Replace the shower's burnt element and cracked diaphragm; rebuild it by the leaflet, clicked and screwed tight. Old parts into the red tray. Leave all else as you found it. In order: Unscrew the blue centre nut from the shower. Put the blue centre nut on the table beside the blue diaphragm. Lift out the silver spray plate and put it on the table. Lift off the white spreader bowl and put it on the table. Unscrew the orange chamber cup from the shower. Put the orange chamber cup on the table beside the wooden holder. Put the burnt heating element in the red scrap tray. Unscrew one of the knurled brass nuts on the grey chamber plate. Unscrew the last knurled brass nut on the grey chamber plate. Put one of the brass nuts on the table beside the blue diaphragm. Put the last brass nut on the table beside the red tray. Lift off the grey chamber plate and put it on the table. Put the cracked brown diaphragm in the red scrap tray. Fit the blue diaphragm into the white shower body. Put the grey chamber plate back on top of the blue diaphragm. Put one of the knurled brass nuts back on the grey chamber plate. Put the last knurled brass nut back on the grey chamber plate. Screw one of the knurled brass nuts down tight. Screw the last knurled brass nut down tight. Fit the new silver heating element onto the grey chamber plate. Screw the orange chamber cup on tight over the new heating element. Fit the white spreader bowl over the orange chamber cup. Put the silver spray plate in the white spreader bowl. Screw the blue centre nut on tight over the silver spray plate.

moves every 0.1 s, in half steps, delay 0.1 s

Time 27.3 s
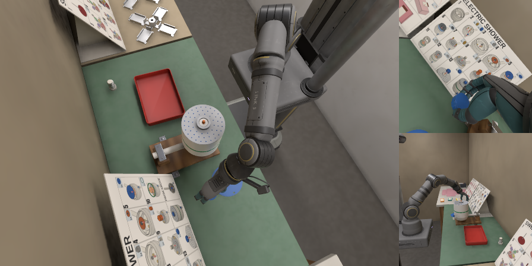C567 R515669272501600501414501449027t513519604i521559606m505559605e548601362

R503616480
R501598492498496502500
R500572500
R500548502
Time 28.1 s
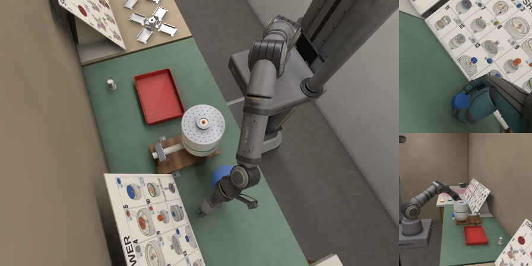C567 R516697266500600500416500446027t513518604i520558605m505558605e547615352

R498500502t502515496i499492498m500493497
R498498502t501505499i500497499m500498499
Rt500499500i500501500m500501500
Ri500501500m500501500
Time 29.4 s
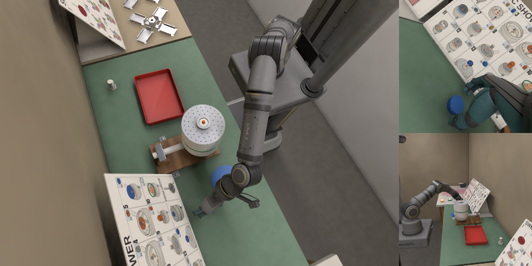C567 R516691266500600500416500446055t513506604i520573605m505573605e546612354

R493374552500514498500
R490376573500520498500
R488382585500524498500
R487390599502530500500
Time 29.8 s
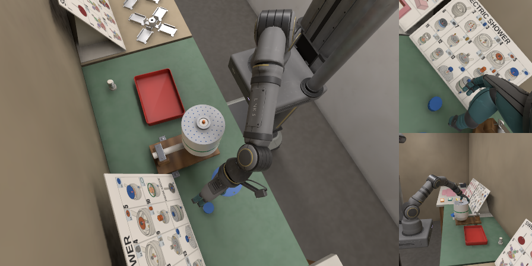C567 R515669274500600499412500453056t513505604i520573605m505573605e548599364

R484398607502532500500
R482408615502534500500
R482416621502536498500
R483428625502538498500
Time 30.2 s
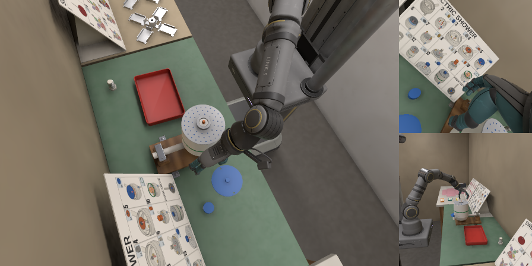C567 R512651292500600499405500470056t513505604i520573605m505573605e555587378

R483440623502538498500
R483466611502534500500
R485492593502528500500
R490528561502518500500
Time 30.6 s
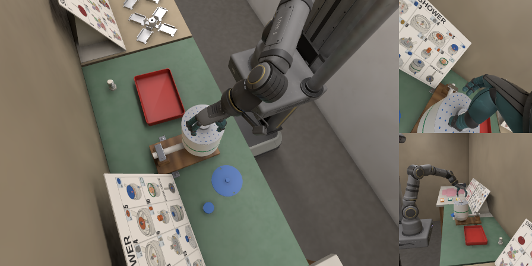C567 R510640314500600499400500492056t513505604i520573605m505573605e565581391

R494554531
R497558510
R498546502
R500524502
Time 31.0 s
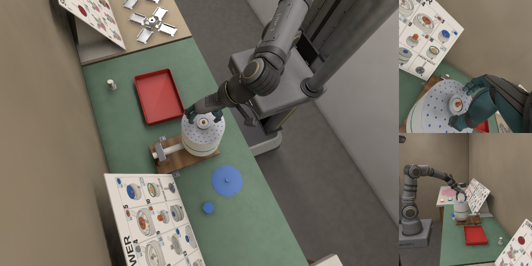C567 R509647321500600500400500499056t513505604i520573605m505573605e567580393

hold
hold
hold
Rt500505500i500497500m500497500
R498502502t500507500i500495500m500495500
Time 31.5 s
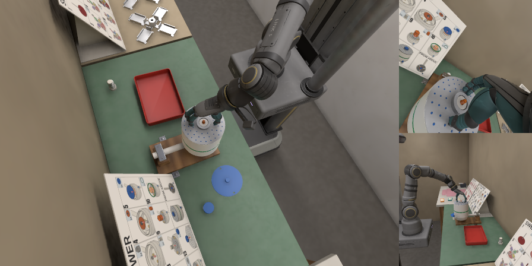C567 R509649321499600500400499499056t513505604i520573605m505574605e566580393

Ri500495500
Rt500506500i500495500m500495500
Ri500495500m500495500
R498502500t500505500i500495500m500495500
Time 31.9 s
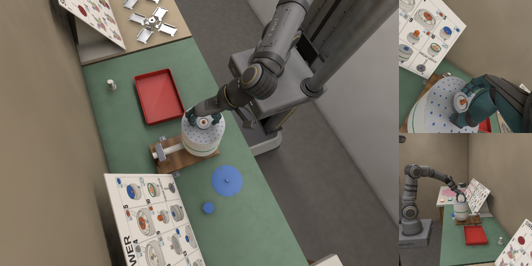C567 R509649321500600500400500499045t513511604i520568605m505569605e566580393

Ri500495500m500495500
Rt500504500i500495500m500496500
Rt500504500i500495500m500496500
Rt500504500i500495500m500501500
Rt500503500i500499500m500499500
R500502502500500498500t501511499i500495499m500495499
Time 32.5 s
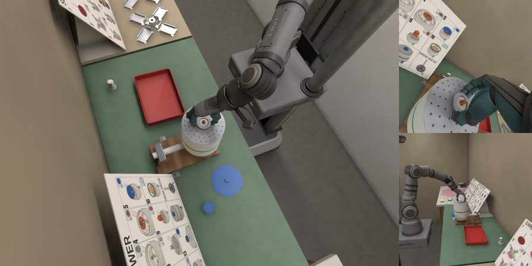C567 R509649321500600500400500500037t513514604i520563606m505564605e566580393

Rt501518496i499491498m500491497
Rt502520496i499490498m500491498
Rt502520495i499489498m499489497
R498500502
R498496502
R498482502
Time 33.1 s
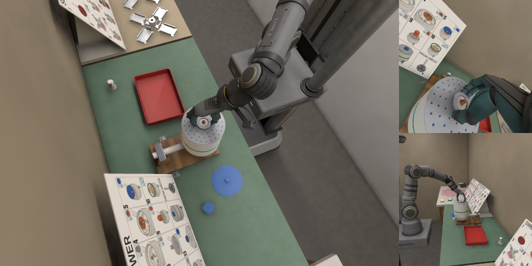C567 R509649321500600500400500499034t513516604i520562605m505562605e566580393

R498462502500498500500t501514497i499492498m500493498
R498434500500492500500
R500416498500484500500
R512424484500482500500i500493499
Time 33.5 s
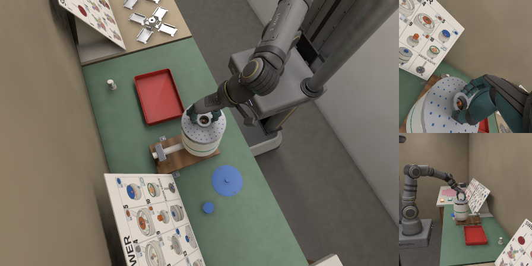C567 R509644321500600500400500498034t513516604i520562605m505562605e568580394

R527448463500480500500
R547486434500478500500
R563516410500474500500
R572542397500472500500
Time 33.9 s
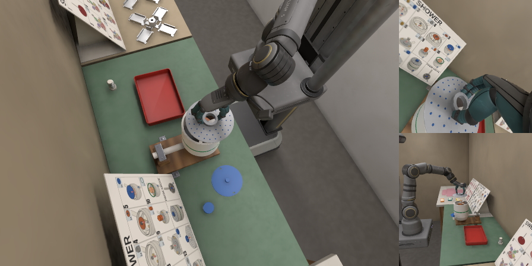C567 R513633315500600500401500486034t513516604i520562605m505562605e569580394

R577554391498470500500t500517496i499491498m500492498
R577564391498470500500t501519496i499490498m500491498
R577568393498470500500t501521495m500490497e463534428
R574576397498470498500i499490498
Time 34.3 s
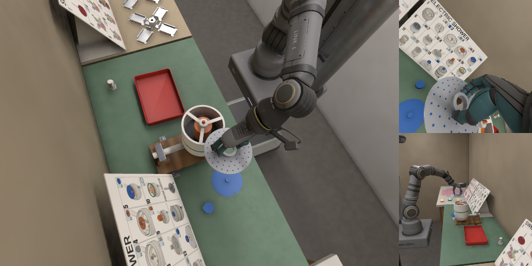C567 R526642296500600501405500468034t512516604i520562605m506562605e563583384

R572580401498470498500
R570586402498468500500
R567592406498468500500
R565598410498468500500
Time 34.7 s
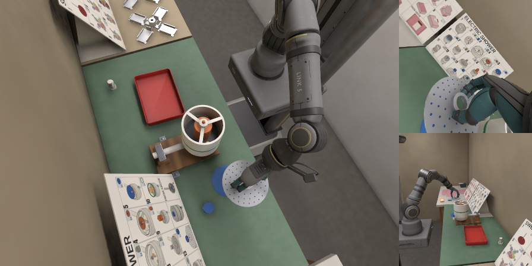C567 R540656278500600501413501451033t512516604i520562605m506562605e558591369

R560604417498470500500
R552612426498470500500
R543616439498470500500
R530610458498474500500
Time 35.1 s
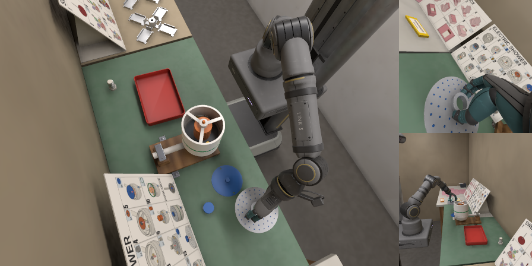C567 R551675262500600501424501435033t512516604i520562605m506562605e558604355

R518596474498478500500
R508572489
R498548498498494500500
R498524502
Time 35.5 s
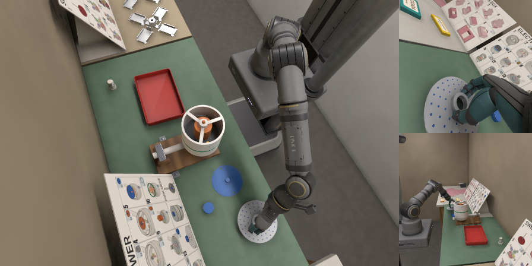C567 R556693256500600501433501425033t512516604i520562605m506562605e559614348

Rt502514497i499493499m499493498
hold
hold
Rt501508499i500496499m500497499
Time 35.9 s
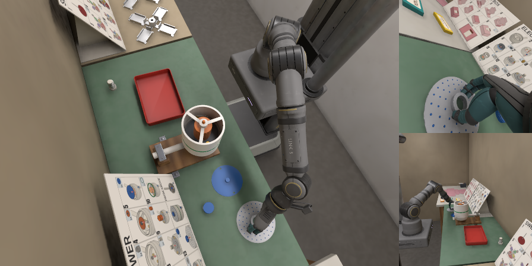C567 R556696256500600500434500425034t513516604i520562605m505562605e559615347

R498498502t499500500i501500500m501500500
Rt500499500i500501500m500501500
Rt500499500i500502500m500502500
R500498500t500499500i500502500m500502500
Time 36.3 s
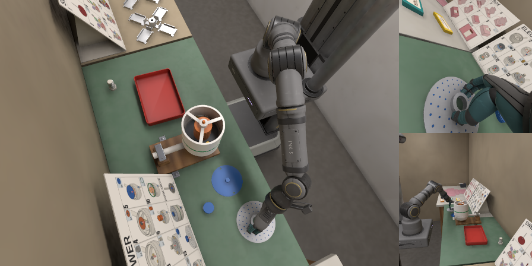C567 R556696256500600500434500425037t512514604i521563605m506563605e559615347

Rt500498500i500503500m500503500
Rt500493500i500507500m500507500
R498494502
R498480502e491494505
R497460504
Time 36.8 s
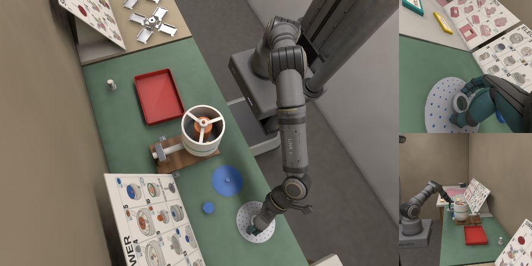C567 R556696256500600500434500425049t512508605i520570605m506570605e559615347

R490432515500506500500
R478410531500510500500
R463396553500518500500
R448394572500526500500
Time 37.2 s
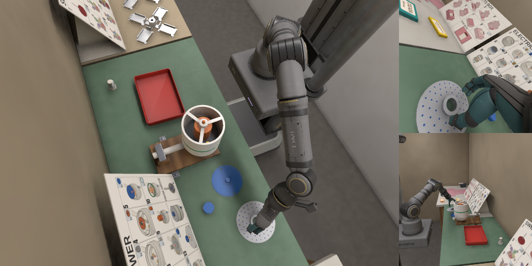C567 R554686258500600500432500427052t512507604i521571605m506571605e558609351

R438398584500532500500
R433404592502534500500
R428410597502536500500
R426416601502538500500
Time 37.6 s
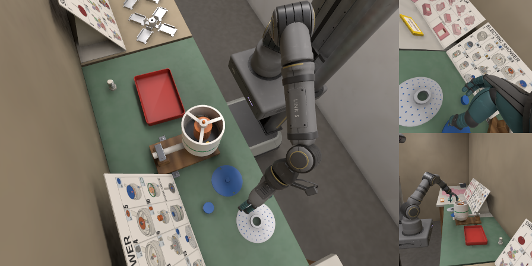C567 R544667271500600499420500440052t512507604i520571605m506571605e557595364

R423422605502540500500
R423426607502540498500
R421430608502540498500
R421434608502540498500
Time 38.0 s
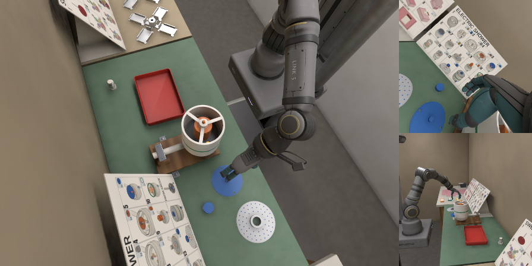C567 R531653290500600499408500460052t512507604i520571605m506571605e560585379

R419440610502542500500
R421448608502540500500
R426464599500538500500
R436484586500532500500
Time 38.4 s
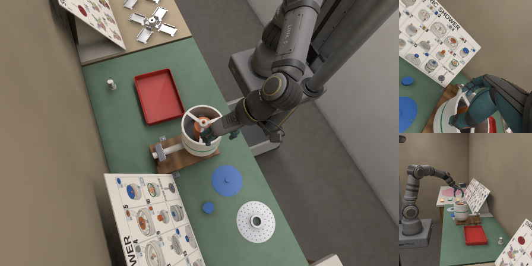C567 R518642309500600500401500484052t512507604i520571605m506571605e565581390

R456518559502522500500
R475546533502512500500
R490556513
R497548504
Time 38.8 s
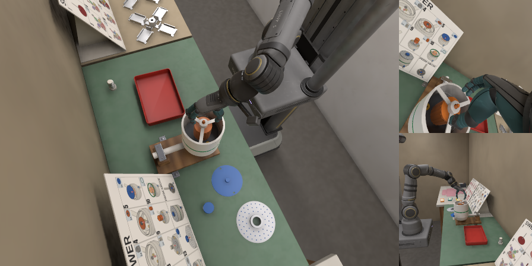C567 R509644321500600500400500499052t512507604i520571605m506571605e567580393

R500528502
hold
R498502502
hold
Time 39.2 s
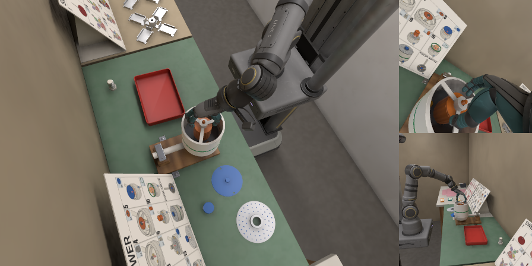C567 R509650321500600500400500500052t512507604i520571605m506571605e566580392

hold
Rt500506500i499495500m500495500
hold
Ri500495500m500495500
Rt500505500i500495500m500495500
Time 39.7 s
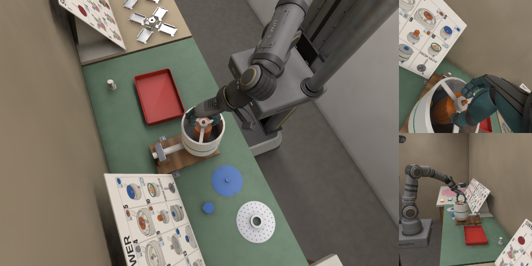C567 R509650321500600500400500500043t512511605i520567605m506567605e566580392

Ri500495500m500495500
Rt500504500i500495500m500495500
Rt500504500i500495500m500495500
Rt500504500i500495500m500495500
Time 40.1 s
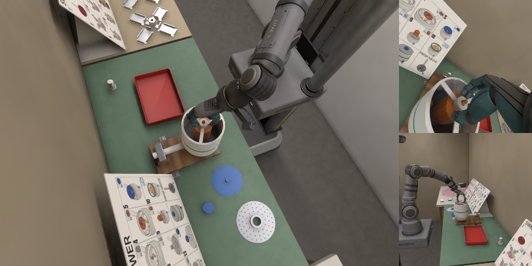C567 R509650321500600500400500500033t513515605i520561605m506561605e566580392

Rt500504500i500495500m500495500
Rt500504500i500495500m500495500
Rt500505500i500495500m500495500
Rt500505500i500495500m499500500
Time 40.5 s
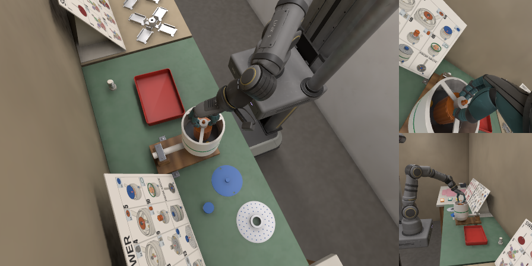C567 R509650321500600500400500500023t513520605i520555605m506556605e566580392

Rt500501500i500495500m500501500
Rt500504499i500498499m500497499
Rt501511497i499496498m500493498
Rt501513497i499496498
Rt501514496i499494498m499493498
